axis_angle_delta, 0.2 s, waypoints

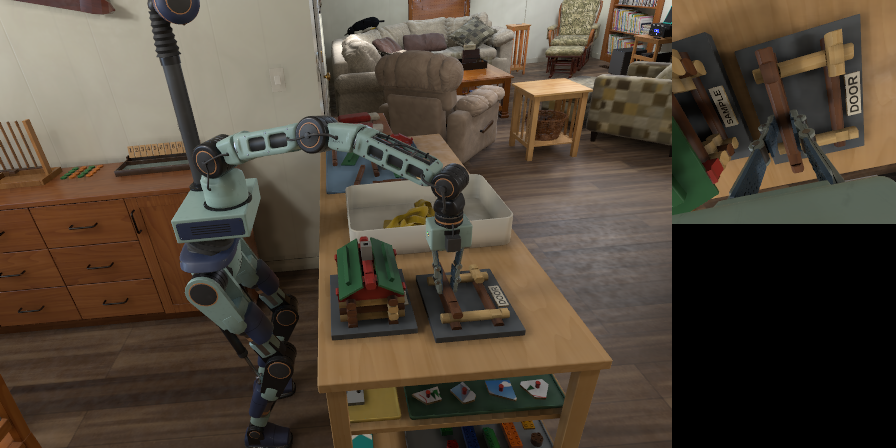R 624 -358 76, 1 0 -100, 100 1 1, 22. Base. Camera 381 -1233 764, -2 87 -49, 100 -3 -9

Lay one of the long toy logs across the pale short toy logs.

position: 0.0 0.0 -1.1; rotation: 0.45 0.88 -0.16 0.1; gripper: 0.0
base: 0.0 0.0 0.0
